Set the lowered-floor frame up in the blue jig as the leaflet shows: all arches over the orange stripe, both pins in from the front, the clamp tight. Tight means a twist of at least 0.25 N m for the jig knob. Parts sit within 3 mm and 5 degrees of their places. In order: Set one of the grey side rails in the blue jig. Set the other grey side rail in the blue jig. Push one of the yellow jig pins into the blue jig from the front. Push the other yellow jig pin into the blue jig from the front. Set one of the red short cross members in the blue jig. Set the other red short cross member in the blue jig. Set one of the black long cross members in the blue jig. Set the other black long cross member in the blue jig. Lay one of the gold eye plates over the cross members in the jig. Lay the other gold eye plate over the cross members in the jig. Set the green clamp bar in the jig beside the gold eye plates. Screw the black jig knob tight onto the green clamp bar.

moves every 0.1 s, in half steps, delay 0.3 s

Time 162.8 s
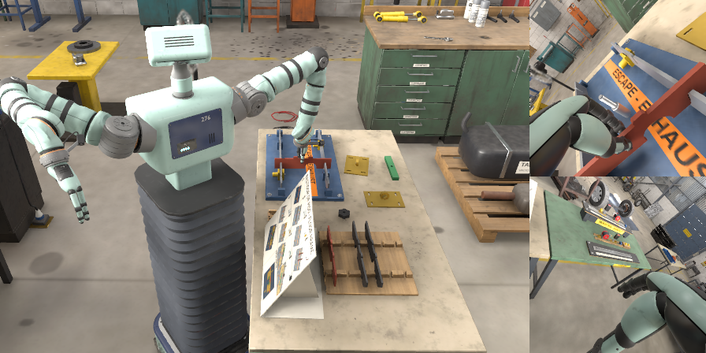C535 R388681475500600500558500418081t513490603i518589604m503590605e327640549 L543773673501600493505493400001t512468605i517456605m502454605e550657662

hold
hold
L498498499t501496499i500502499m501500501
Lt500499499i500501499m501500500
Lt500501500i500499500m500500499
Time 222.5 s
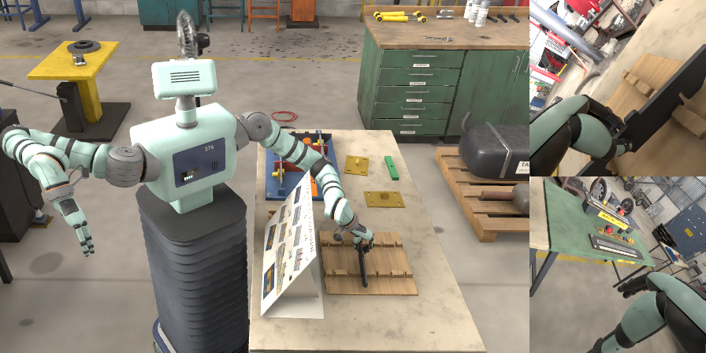C535 R389701468500600500558500419081t513490603i518589604m503590605e326671539 L584777539500600510400500505004t513467604i518450605m503451606e555741610

Lt502483493i498516492
Lt502480491i500517491m500506497
Lt502477490i499518490
Lt502474488
hold
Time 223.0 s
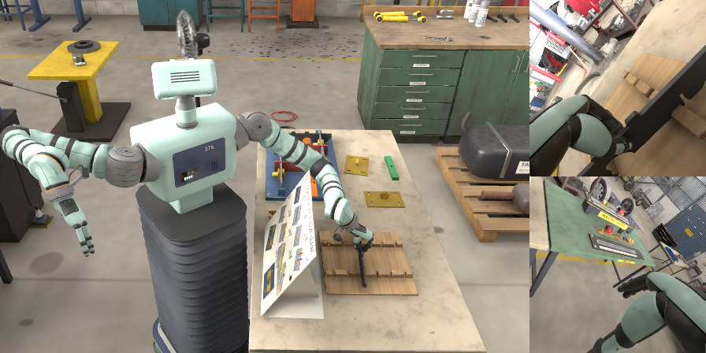C535 R389701468500600500558500419081t513490603i518589604m503590605e326671539 L585777539500600510400500505001t513469605i516456604m504455605e555741610

Lt500494498i498503498m500502498
Lt500489496i497506497m500503497
Lt501485494i497508496m500504496
Lt501481492i498512495m500506495
Lt502477490i500515493m500508495
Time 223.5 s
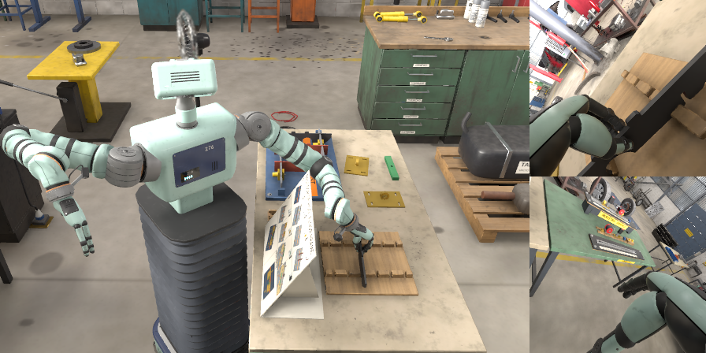C535 R389701468500600500558500419081t513490603i518589604m503590605e326671539 L585777539500600510400500504002t513469605i518455604m504454605e555741610

Lt503474488m501509495
hold
hold
hold
hold
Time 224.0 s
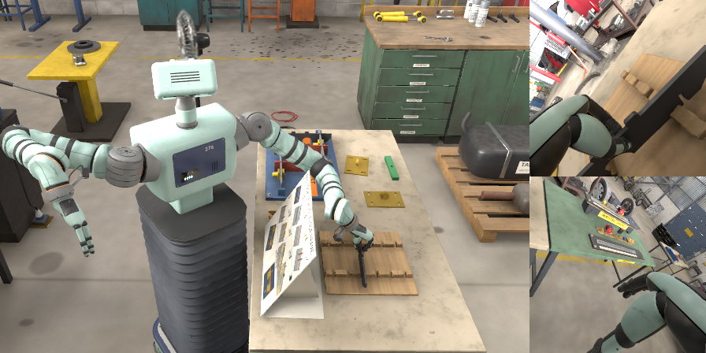C535 R389701468500600500558500419081t513490603i518589604m503590605e326671539 L585777539500600510400500505000t512468604i514455604m504455603e555741610

Lt501498499i502502499m500501500
Lt500500499i499500500m500501500
Lt500501500i499499500m500499500
Li499499500m500498500
Lt500501500i500498500m500497500
Lt500502500i499497500m500497500
Lt500506499i500494500m500495500
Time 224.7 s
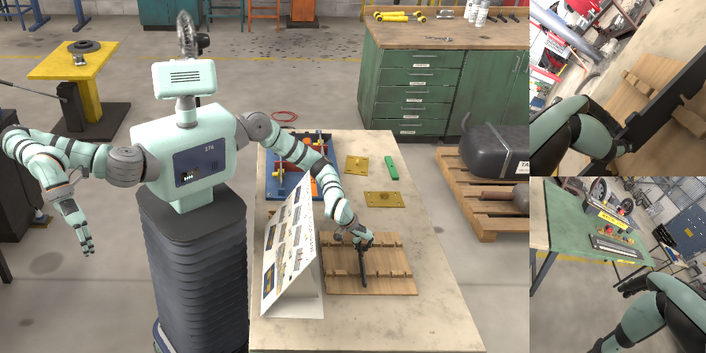C535 R389701468500600500558500419081t513490603i518589604m503590605e326671539 L585777539500600510400500505004t512471605i514454604m504453604e555741610

Lt500505500i502494501m500496501
Li502495501m499496501
Lt501501500i502497501
Li502498500
Li502499500
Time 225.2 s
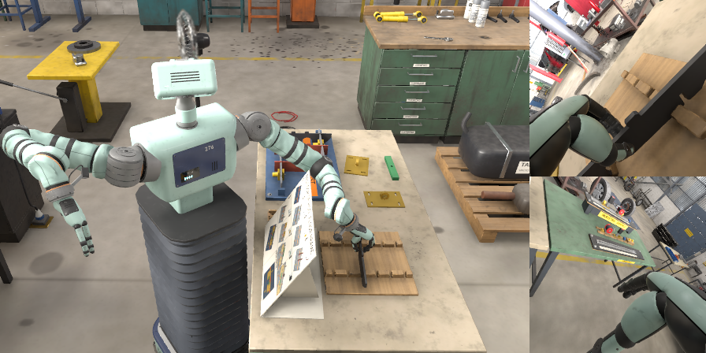C535 R389701468500600500558500419081t513490603i518589604m503590605e326671539 L585777539500600510400500505015t512475604i515448605m504447604e555741610

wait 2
Lt500491500i500511498m500510499
hold
Lt500493500i500510498
Lt500496500i500506499
Lt500494499i499509498m501505499
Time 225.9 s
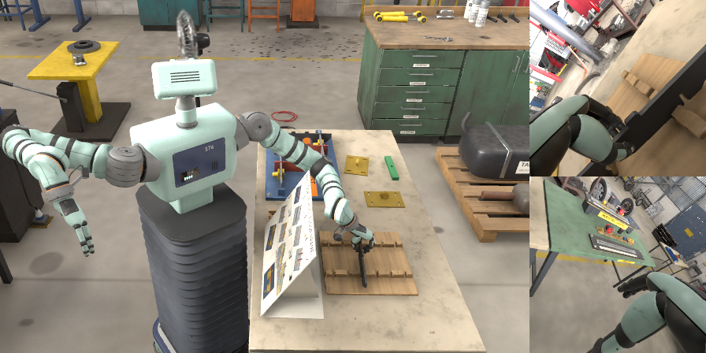C535 R389701468500600500558500419081t513490603i518589604m503590605e326671539 L585777539500600510400500505014t513474604i518448605m503448605e555741610

Lt500491498i499511497m501506498
Lt500487496i499513495m501507497
Lt500483495i499513494
Lt501479493i497510494m500504497
Lt501476490i497506496m499502497
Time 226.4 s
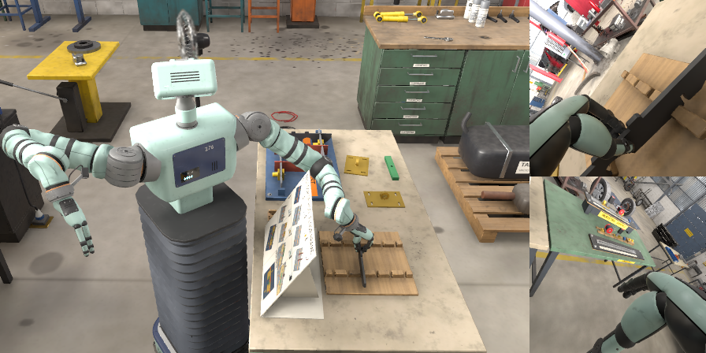C535 R389701468500600500558500419081t513490603i518589604m503590605e326671539 L585777539501600510400500505002t512471606i518458604m504457604e555741610

hold
hold
hold
Lt501499500i501507497m501504500
L500492503t502498500i500510495m501505500
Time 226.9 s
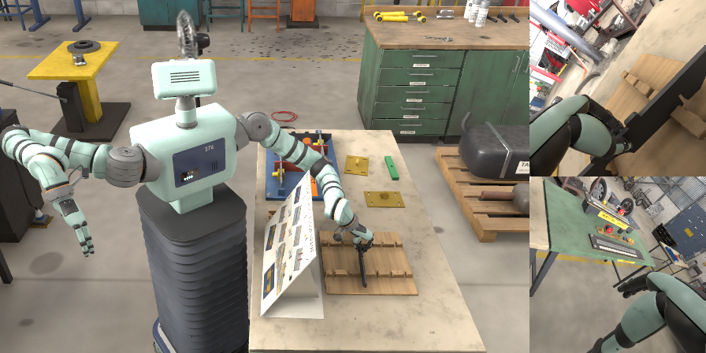C535 R389701467500600500558500419081t513490603i518589604m503590605e326671539 L584777539500600510400500505001t512468605i517455605m503454604e555741610

L499484502i499512493m501507499
L499476502t502491498i498513493m501507499
L499470502t501486495i499512494m500505498
L499468502t500480492i499510496m500502497
L499470502
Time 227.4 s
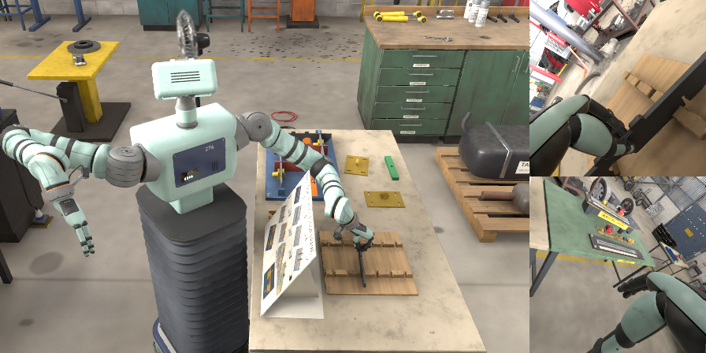C535 R389701468500600500558500419081t513490603i518589604m503590605e326671539 L585775539500600510400500505002t513473606i517459602m504458604e555741610

L499480502t499496499i500495503m499495500
Lt501499500m499496501
Lt501500500i501497501
hold
Lt501499500
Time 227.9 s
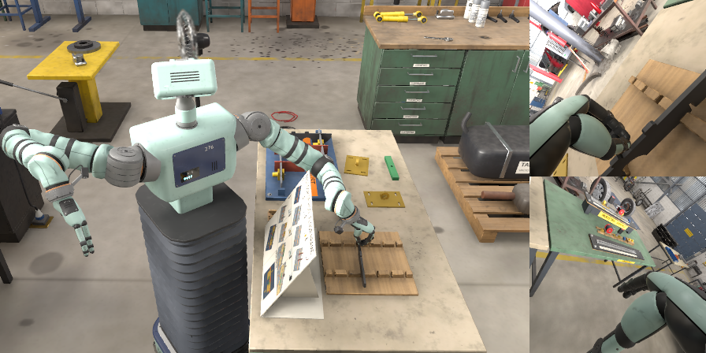C535 R389701468500600500558500419081t513490603i518589604m503590605e326671539 L584769539501600510400500505000t511468604i517461603m504458603e556739610

Lt501504500i500491502m500493502
L497496503t501510500i500485502m500488502
L496494502t501513500i500484502m500485502
L496494502
L496494502m500495500
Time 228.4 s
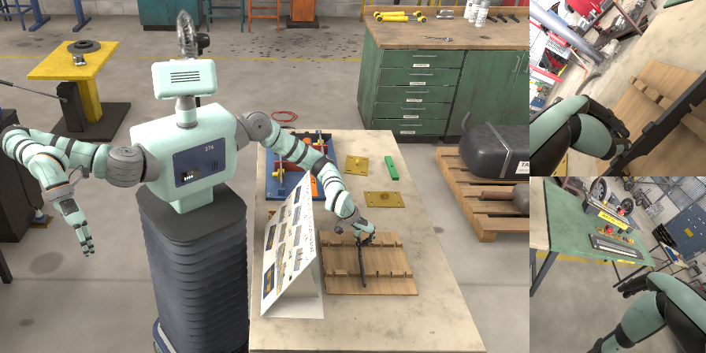C535 R389701468500600500558500419081t513490603i518589604m503590605e326671539 L585769539500600510400500505003t512469604i518454604m503453604e556739610

Li500498500
L499494502
L497494503500498500500
hold
L499498502
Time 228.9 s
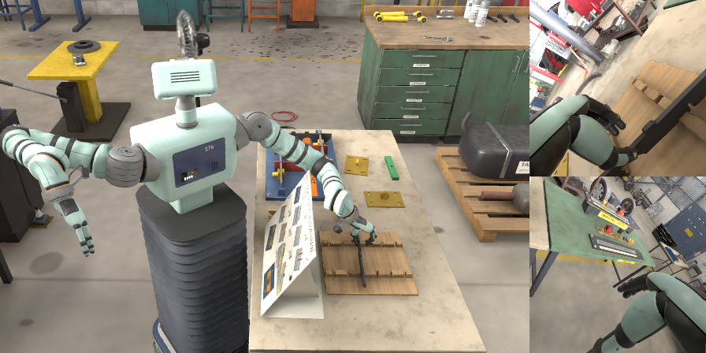C535 R389701468500600500558500419081t513490603i518589604m503590605e326671539 L584769539501600510400500505027t513481604i518441606m503441605e556740610

hold
hold
L500508503
L500520503
L499526502
L500528503
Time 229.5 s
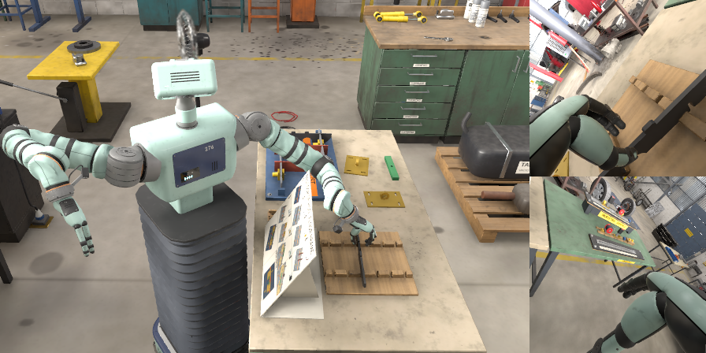C535 R389701468500600500558500419081t513490603i518589604m503590605e326671539 L584769539500600510400500504028t513481604i518441606m503440605e556740609

L500526503
L499518502
L499508502
hold
hold
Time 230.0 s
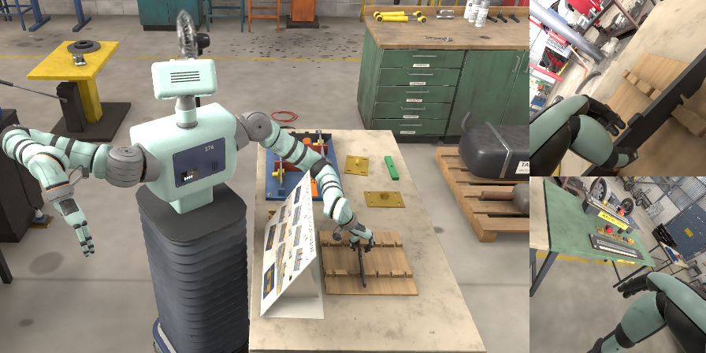C535 R389701468500600500558500419081t513490603i518589604m503590605e326671539 L584777539500600510400500504028t513481604i518441606m503440605e554742610

hold
Lt500488500i500509500m500511500
Lt501483499i500511500m500512500
Li500512499m500513499
Li499511497m500508498
Lt500492499m501506498
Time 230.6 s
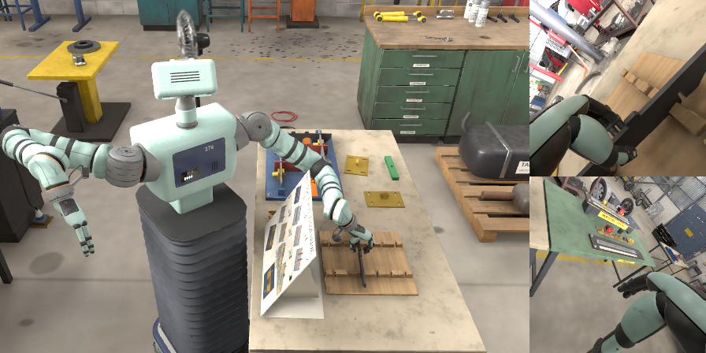C535 R389701468500600500558500419081t513490603i518589604m503590605e326671539 L584777539500600510400500504018t513476605i518445606m503446606e554742610

Lt500489497i499512495m501508496
Lt500484495i499515494m501510495
Lt501481492m500512493
Lt501477490i500516493m500513492
Lt502476489i501517491m502512492
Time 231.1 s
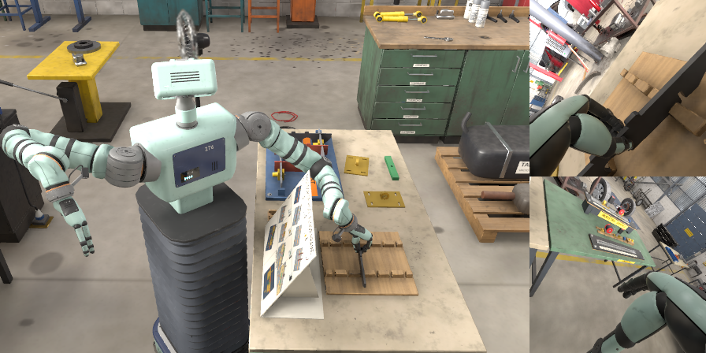C535 R389701468500600500558500419081t513490603i518589604m503590605e326671539 L584777539500600510400500504002t513468605i517454604m504454605e554742610

Lt503474488i501517491m502512492
hold
L499496502
L499494502
L499490502
